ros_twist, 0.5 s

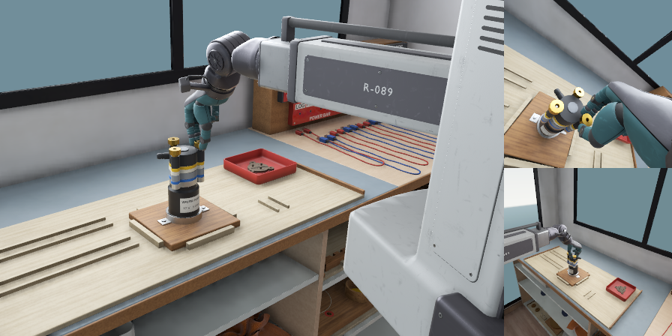R 618 291 201, -1 -1 -100, 98 19 -1, 16, tips 14 31 122, 23 61 122, 7 64 123, -8 29 64, -17 31 56. Base. Camera -399 533 572, 87 -31 -38, -32 -95 3

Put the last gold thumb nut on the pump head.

twist: {linear: {x: 0.006, y: 0.000, z: 0.003}, angular: {x: 0.01, y: -0.04, z: -2.22}}
gripper: {position: 0.002}
thumb: {thumb_x: 0.003, thumb_y: 0.000, thumb_z: -0.001}
index: {index_x: 0.000, index_y: 0.000, index_z: 0.000}
middle: {middle_x: 0.000, middle_y: 0.000, middle_z: 0.000}
ring: {ring_x: 0.000, ring_y: 0.000, ring_z: 0.000}
little: {little_x: 0.000, little_y: 0.000, little_z: 0.000}
cmd_vel: {linear: {x: 0.000, y: 0.000}, angular: {z: 0.000}}
